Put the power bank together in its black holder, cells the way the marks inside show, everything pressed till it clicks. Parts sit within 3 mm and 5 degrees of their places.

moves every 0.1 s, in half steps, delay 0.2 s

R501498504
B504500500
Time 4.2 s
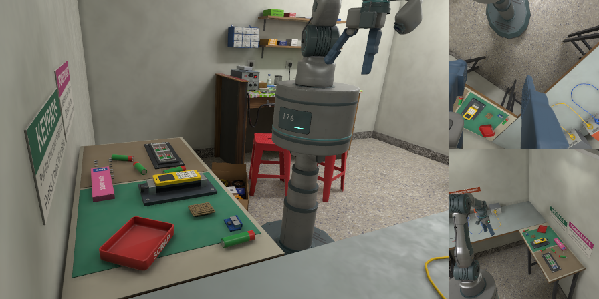C520 R595522451499600500572500431090e598405531

B515499500
B530497500
B543496500
B552495500
R496498499 B557494500
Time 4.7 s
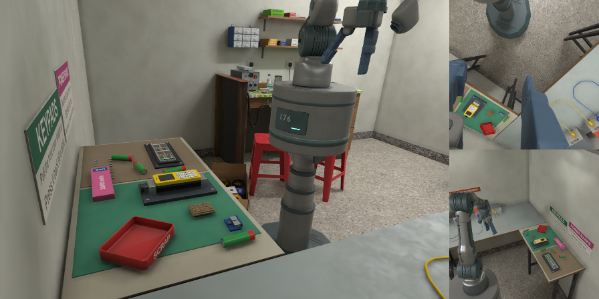C520 R589522445499600500572500431090e593405526

B559494500
B556495500
B548496500
B537497500
B523498500
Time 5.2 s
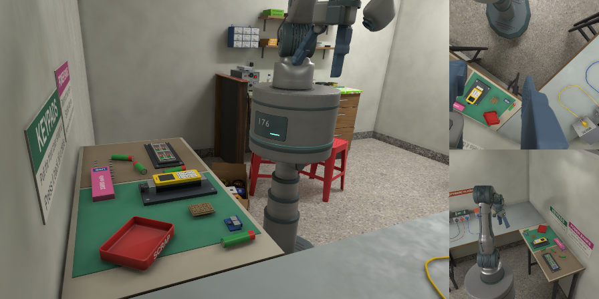C520 R563522423500600500572500431090e566405503

hold
R503496505
hold
hold
hold
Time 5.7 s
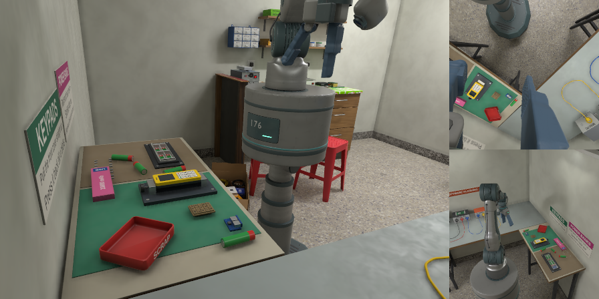C520 R560522420499600500572500431090e562405500

hold
hold
R500498502500500500487
R496498499500504500500
R488498491500512498500
R471496472498530498500
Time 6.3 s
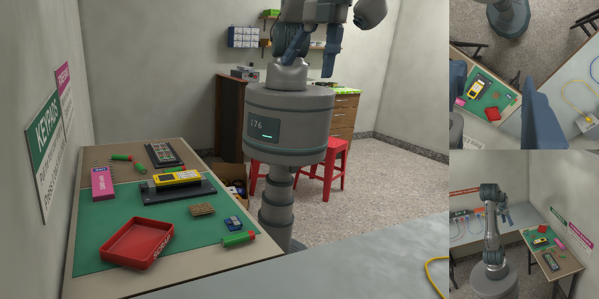C520 R559522420500600500572500431090e562405499

R452496451496548499500
R435498433493566497500
R425500421493576497500
R419504416491582498500
R419512414490584500500
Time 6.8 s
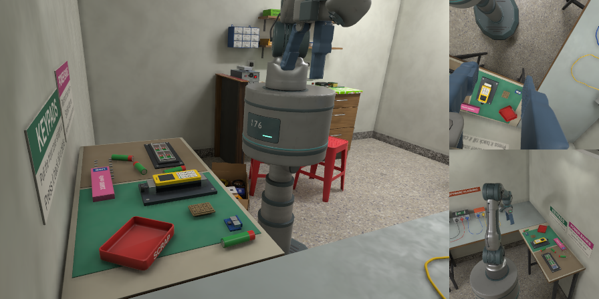C520 R549522409501600497543497410077e558409492

R417526414490584502500
R417542414491584504500
R414552413491584506500
R415556415491584506500
R420558420491580506500
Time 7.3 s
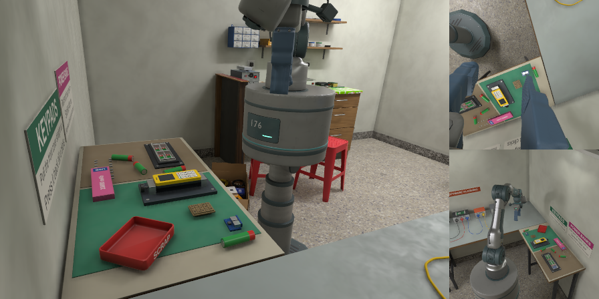C520 R524530382496599491459490409077e546425469

R426558427494574508500
R444556443495556507500
R463556463495538507500
R482552484497520505500
R495546497
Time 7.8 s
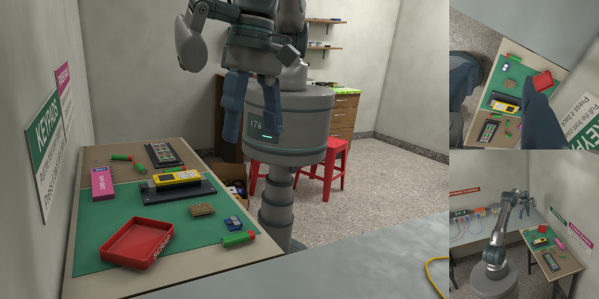C520 R505546363485599493413484453077e539447452

R500530502
R500514502
R501504504
hold
hold
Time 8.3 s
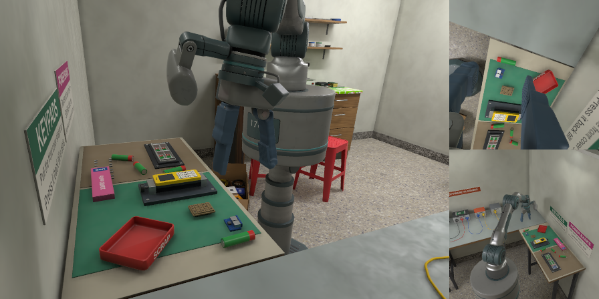C520 R503556361483598493411482458077e538451450

hold
hold
R501494504
R499492506
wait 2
R500498502
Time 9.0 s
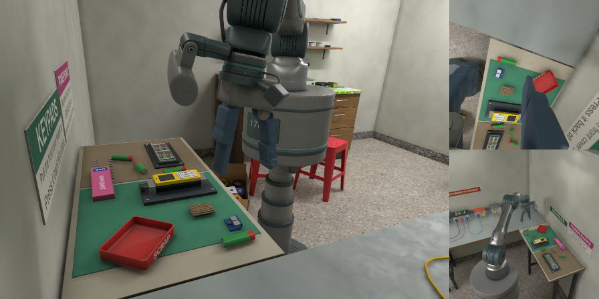C520 R503555362483598493411482458077e539450450

hold
R501500504
R501504504
R501518504
R501542504
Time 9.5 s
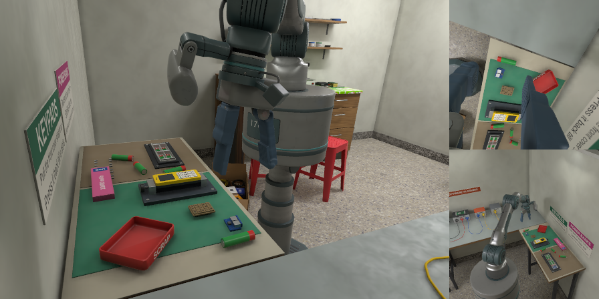C520 R503556362483598493411482458077e538451450

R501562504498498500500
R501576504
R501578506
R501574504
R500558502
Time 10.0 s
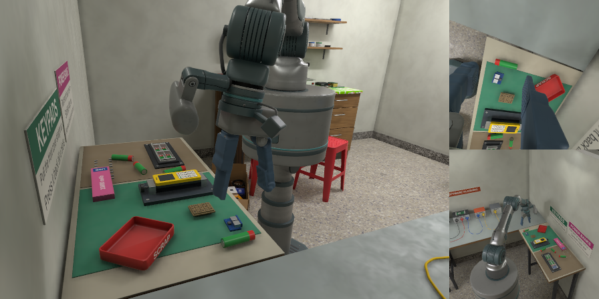C520 R504571362483598492411481457077e537459446

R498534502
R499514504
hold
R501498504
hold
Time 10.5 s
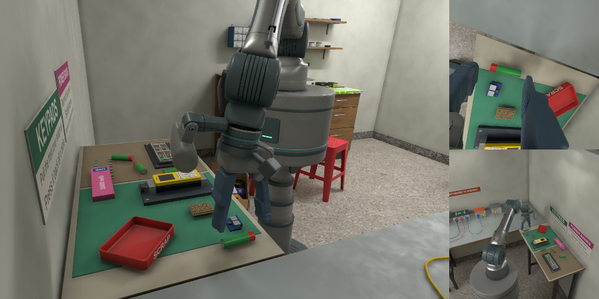C520 R504583362483598492411481457077e537465443

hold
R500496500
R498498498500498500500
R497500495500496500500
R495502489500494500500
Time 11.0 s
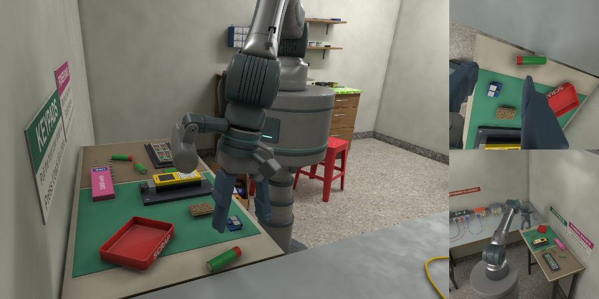C520 R504583362483598492411481457077e537465443

R494508485500494500500
R494512485500494500500
R496516491500494500500
R496516493
R498516498498498500500
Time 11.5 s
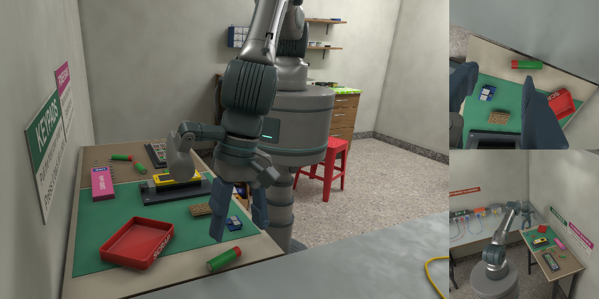C520 R502586358484598492414482452077e536472441

R500510500
R501506504
R503502503
hold
R501496504
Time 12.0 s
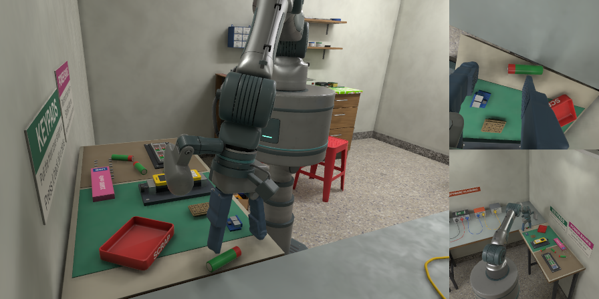C520 R502590357484598491415481451077e535475441

R501496504500500500482
hold
hold
hold
hold
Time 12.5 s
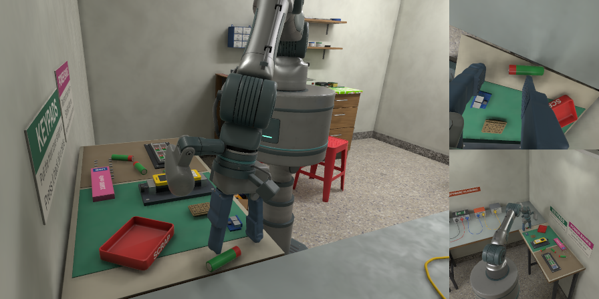C520 R502590357484598491415481451059e536474441

hold
R501488504500500498518
R500478502
R497464497500496500500
R495458489500492500500
R490466474498486500500
R485484462500480500500
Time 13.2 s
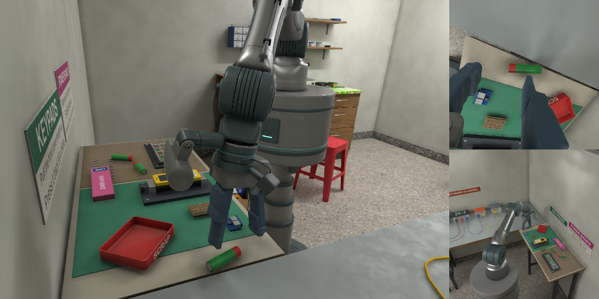C520 R502585356484598491416482449077e535472441

R487496462500480500500
R489500472500484500500
R494500485498490500500
R499502496
hold
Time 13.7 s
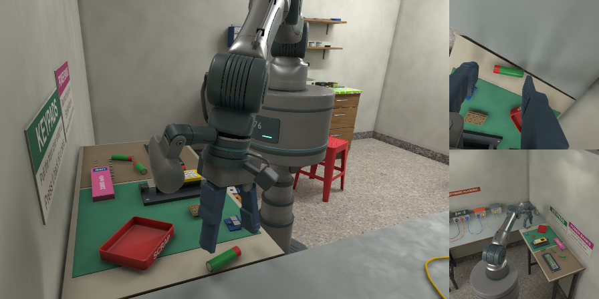C520 R499583347486598489425482437077e534483439

R501500504
hold
hold
hold
R501498504
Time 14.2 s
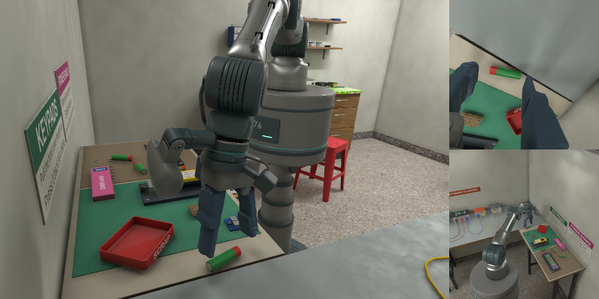C520 R499583346486598488425482436077e534483439

R501502504
R501510504
R500518502
R500522502
R501520504
R501512506
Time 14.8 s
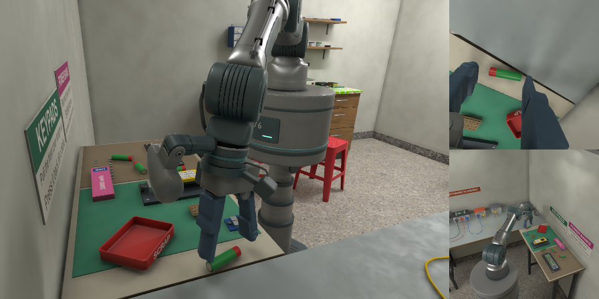C520 R499586346486598488425482436077e534485439

R501504506
R501500506
hold
R501496504
R501494504500500500482
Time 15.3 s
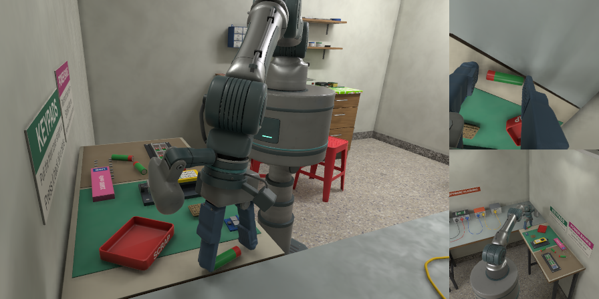C520 R499590347486598488425482436077e534487438

hold
hold
hold
R501498504500500500494
hold
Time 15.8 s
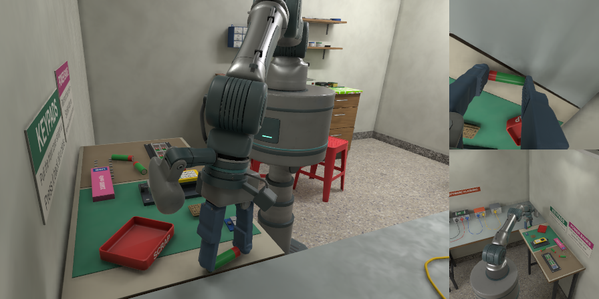C520 R499590347486598488425482436063e534487438

hold
R501488504
R499474506
R494450518500494500500
R488436536500488500500
R479444562498482500500
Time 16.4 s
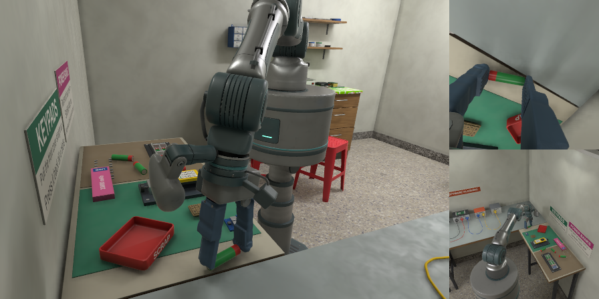C520 R499588347486598488425481436063e534485439

R470466585498474500500
R463484599500468500500
R462494605500466500500
R463498609500466500500
R461496609500466500500
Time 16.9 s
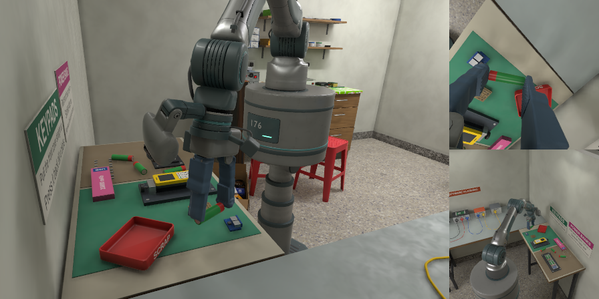C520 R492577367488598483443480421063e528455451

R461496609500464500500
R463498607498464500500
R463498607498464500500
R463496607500464500500
R461496609500464500500
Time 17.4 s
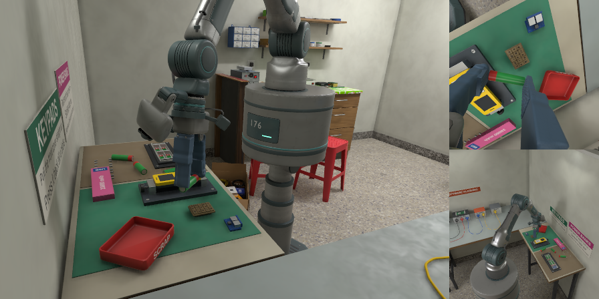C520 R481577396494597478472478407063e518441466

R461498607498464500500
R463498607498464500500
R463498607500464500500
R463496607500464500500
R465498606498464500500
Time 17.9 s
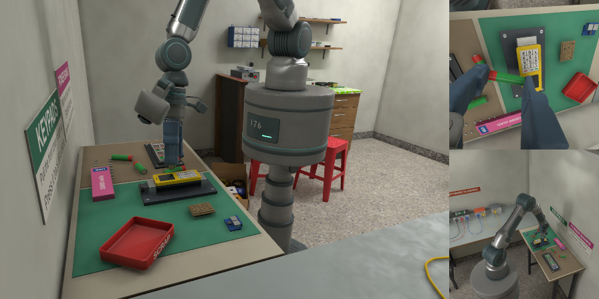C520 R472577423500597476501476403063e509436478

R467498600498466500500
R471498589500470500500
R478502565500478500500
R487506542502486500500
R496510519
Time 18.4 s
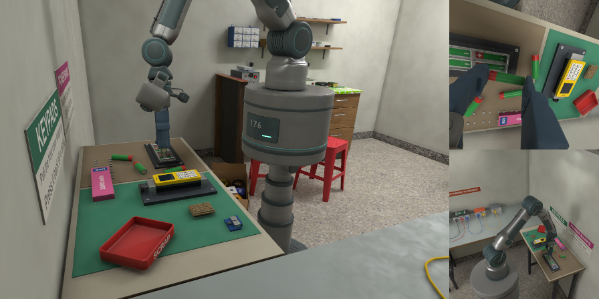C520 R462577450508597476531474408063e499433493

R501514506500498502500
R502512500
R502506500
hold
hold
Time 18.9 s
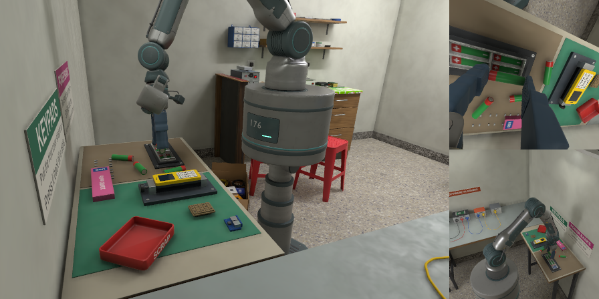C520 R460580456510597476537475410063e496435496

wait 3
R504498499
hold
R504498499
hold
hold
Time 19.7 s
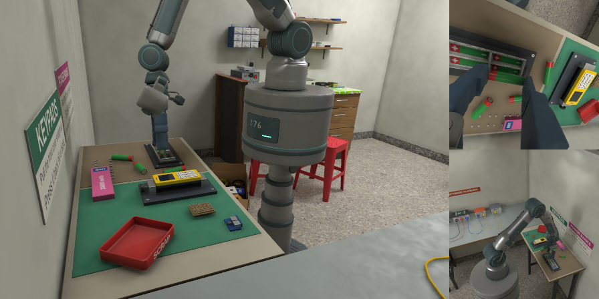C520 R460581456510597476536475410063e496436495

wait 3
R505504503
R508510506
R507512505
R505510503
R503506503502498500500
R501502506502498502500
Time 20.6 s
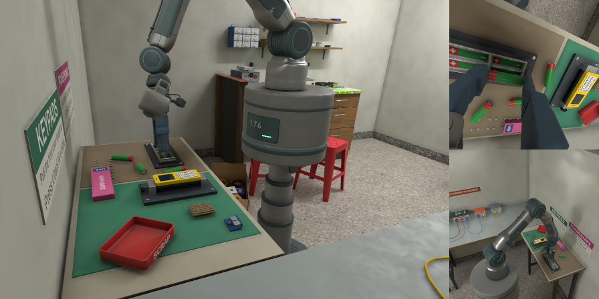C520 R461583456509597476536475410063e495437495

R501502504507500503500
R502504502509500504500
R502506500507500505500
R502504500505500503500
R502502502
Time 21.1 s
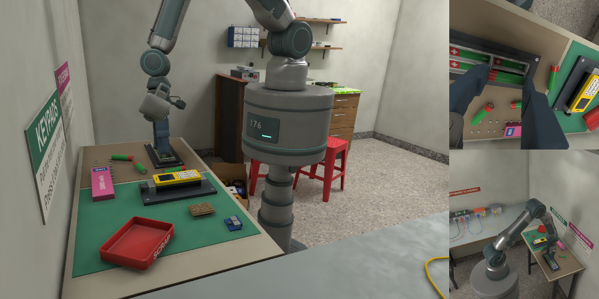C520 R461585457508598482538480410062e495438493

hold
hold
R502498502
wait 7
R502498502500500500510
hold
hold
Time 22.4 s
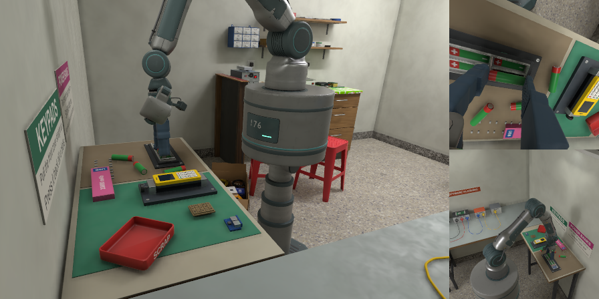C520 R461586457507598483538482409062e495438492

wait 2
R502498500
R502498498
R503492497
R503486497
R499484506505500503500
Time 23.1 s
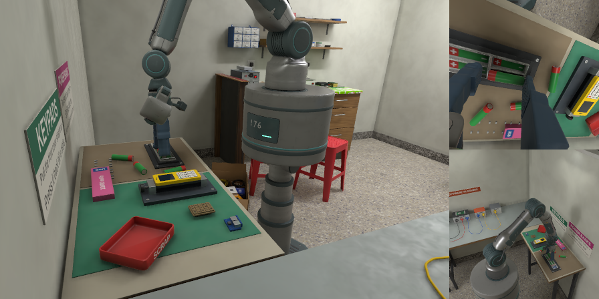C520 R461586456507598483538482409073e495438492

R494488518516500507500
R488494529523500509500
R483498541523500509500
R482504539516500507500
R489512525507500505500
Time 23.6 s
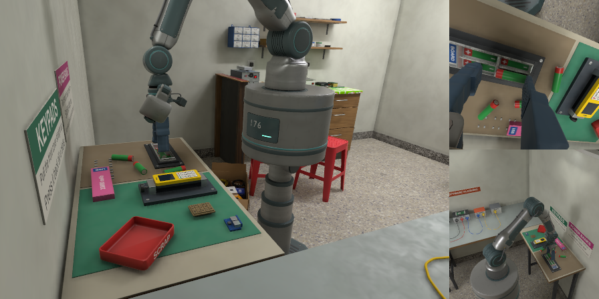C520 R459583460503600495538494408073e498436491

R497516513
R501516506
R503516503
R502516502
R502516502
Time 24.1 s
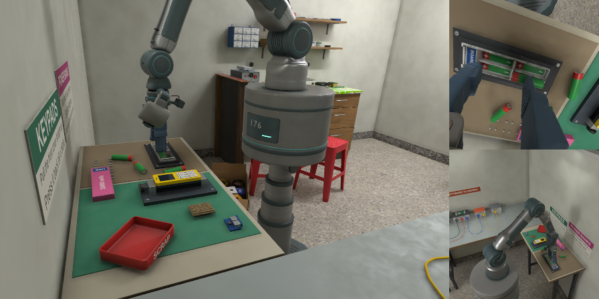C520 R457586465500600499539500408073e496438491

hold
hold
R504506501502500500483
R504494499
R499474494500492500500
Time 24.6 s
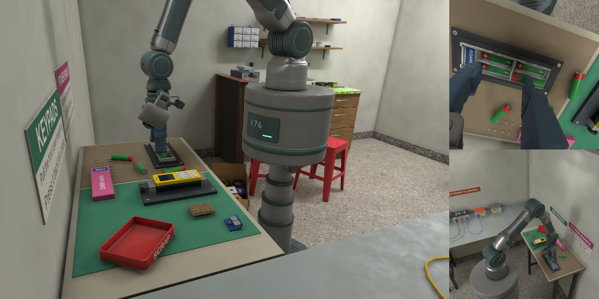C520 R457587465500600499538499408073e496439491

R494452483500480500500
R484458465500460500500
R473476447498442500500
R466492434498430498500
R463496428500422500500
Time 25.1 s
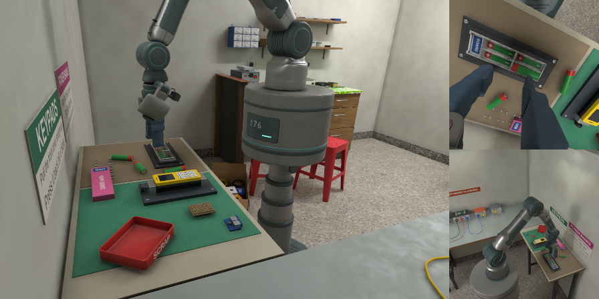C520 R455580461500600500553500415056e498436491

R463498426500418500500
R463498426498418498500
R463498426498418498500
R463496426498420500500
R466496432498426500500
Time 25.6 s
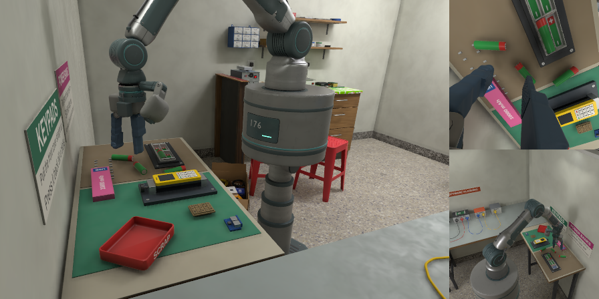C520 R443579440502600500598498480056e495448481

R468498442498434500500
R478504458498452500500
R488512474498470500500
R495520489498486500500
R500526498
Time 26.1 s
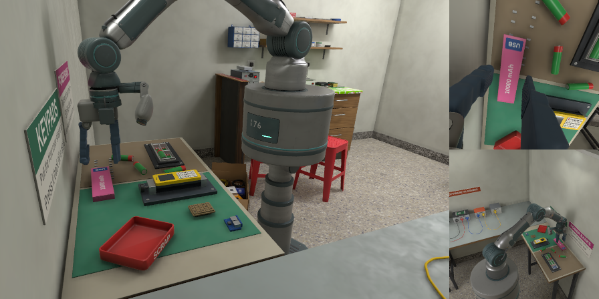C520 R435580425502600501594498535056e493459475

R500522502
R502512502
R502502502500500502500
hold
hold
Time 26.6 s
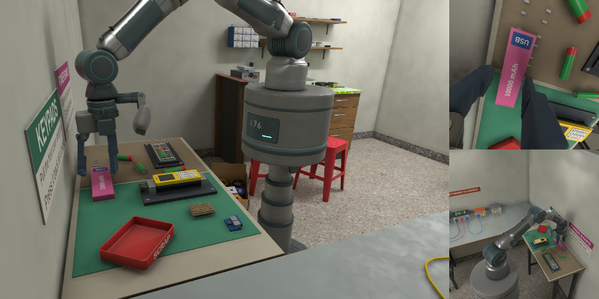C520 R434585423502600501591498541056e491464473

hold
R502500502
R503504503
R503512505
R503518505
R503522503
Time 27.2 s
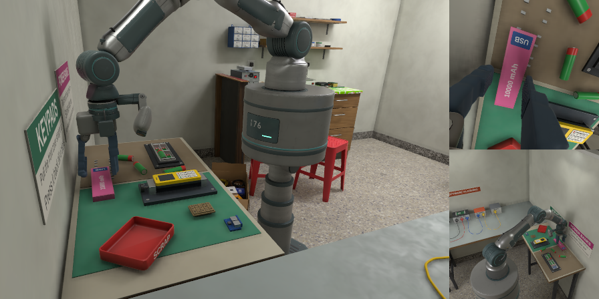C520 R434587423501600501591498541056e491464473

R500522502
R498514500
R498506498
hold
hold
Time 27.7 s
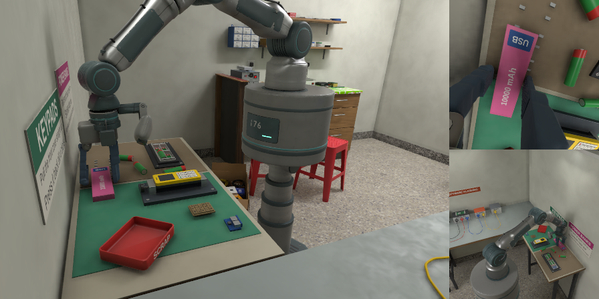C520 R434592424502600501591498541056e490468472

R502496502500500500484
hold
hold
hold
hold
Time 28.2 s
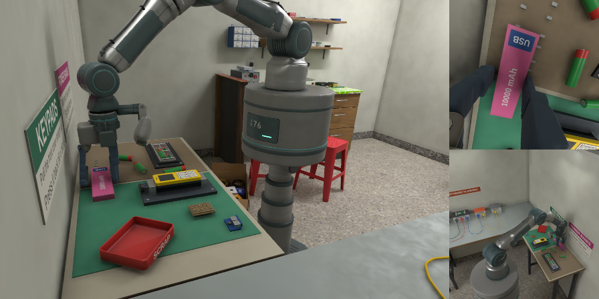C520 R433592423501600501591498541046e490468472

hold
hold
R504498501500502500490
hold
hold
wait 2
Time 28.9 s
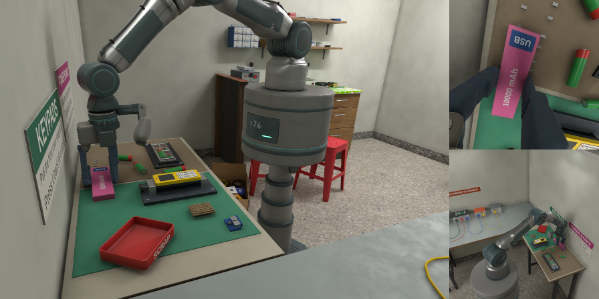C520 R433592423501600501591499541046e490468472

R505494503
R507490503
R513484505
R523482509
R525486509
R524496507
R515504505
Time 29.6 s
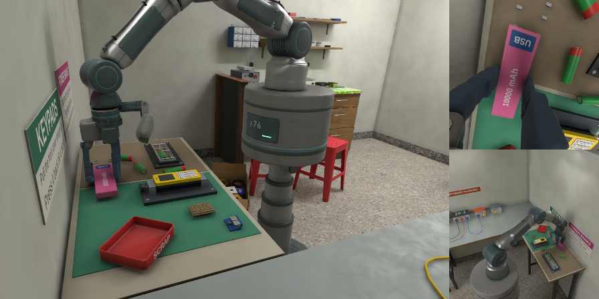C520 R435590424501600501591499541045e491465473

R507506503
R502506502
R500504502
R502502502
R502502502500498500510
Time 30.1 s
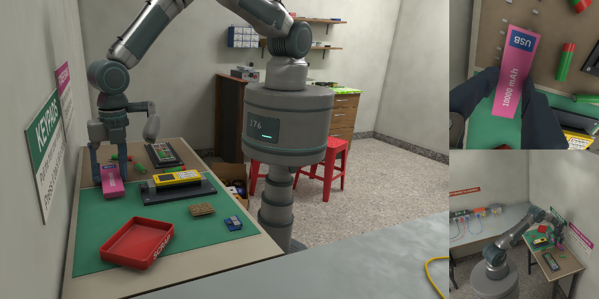C520 R439591425502600501591498541045e492464472

hold
hold
hold
hold
R504498501
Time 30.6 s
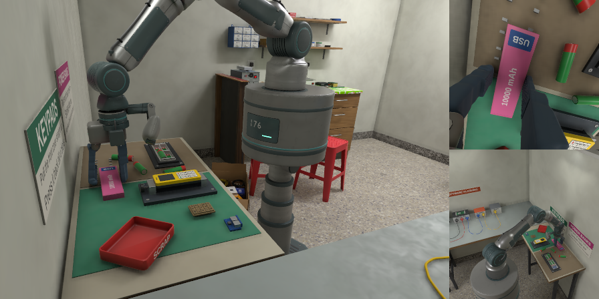C520 R439592425502600501591498541056e492464472

R507496503
hold
hold
hold
R502486502
R502472502500502500491
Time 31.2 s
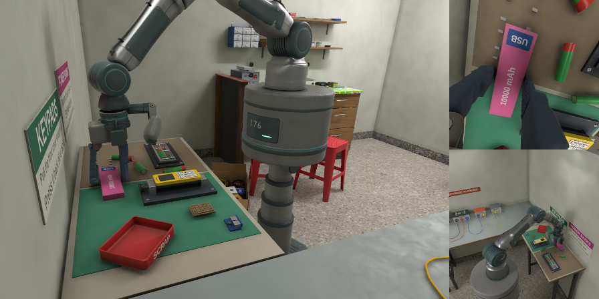C520 R439592425502600501591498541056e492464472

R506450499500504500500
R515438494500508498500
R534448480502520498500
R558470466501534496500
R579486451503548493500
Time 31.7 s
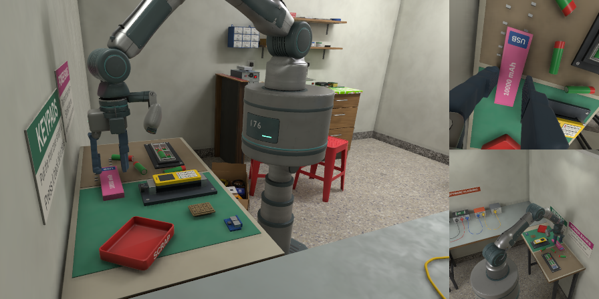C520 R441581424502600501593498536047e496456473

R591492440503558493500
R598498437500562492500
R600498436498564492500
R600496436498564492500
R601498438496564491500
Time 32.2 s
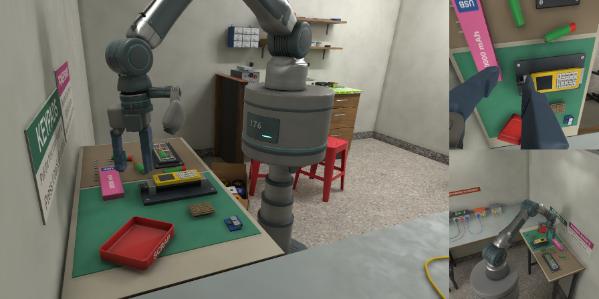C520 R461579411508600500599492493047e504453467

R598498437494564491500
R596496437494564493500
R598496435494564493500
R596498437494562493500
R589496441493560495500
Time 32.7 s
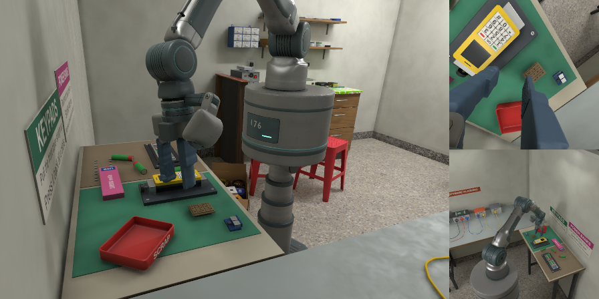C520 R488579392511599491577485438047e517450459

R580496447493554495500
R561500460493540497500
R537506475496526499500
R518516490498514498500
R506522499
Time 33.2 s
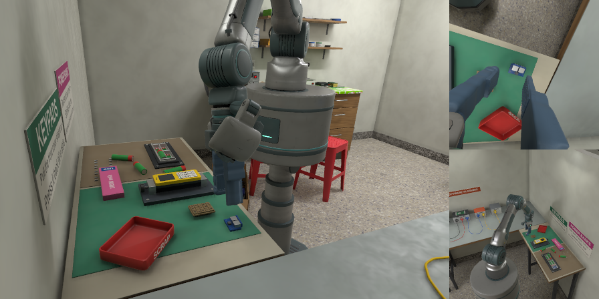C520 R512580376507598480534478408047e532449453

R500518502
R498510502
hold
hold
hold
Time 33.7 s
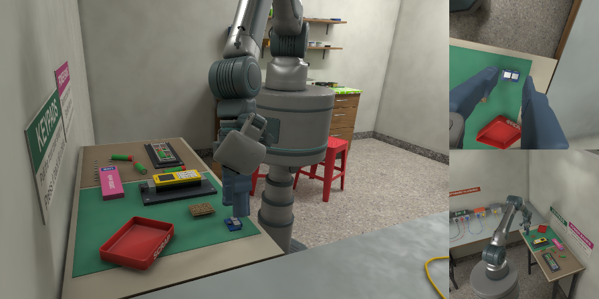C520 R513584375507597479530478407047e532452451

hold
hold
R499496504
hold
R499496504
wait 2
R501500504
